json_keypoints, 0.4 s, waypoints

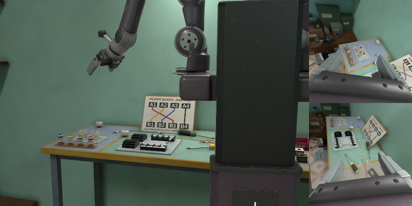R 274 -12 319, 45 71 -54, 89 -34 30, 94. L 208 568 356, 56 62 -55, 78 -62 9, 94. Base. Camera -1067 158 416, 98 14 -15, 14 -99 -1
{"right": {"points": [220.2, -97.3, 383.6, 223.4, 7.3, 301.8, 325.1, -30.9, 336.4]}, "left": {"points": [141.0, 493.4, 421.6, 252.4, 533.1, 361.3, 163.3, 603.4, 350.6]}, "base": [0.0, 0.0, 0.000]}

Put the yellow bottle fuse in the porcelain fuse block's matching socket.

{"right": {"points": [219.3, -98.5, 383.7, 222.7, 6.3, 302.1, 324.3, -32.0, 336.8]}, "left": {"points": [140.3, 491.9, 422.1, 251.9, 531.7, 362.1, 162.8, 602.1, 351.4]}, "base": [36.9, 28.4, 0.007]}
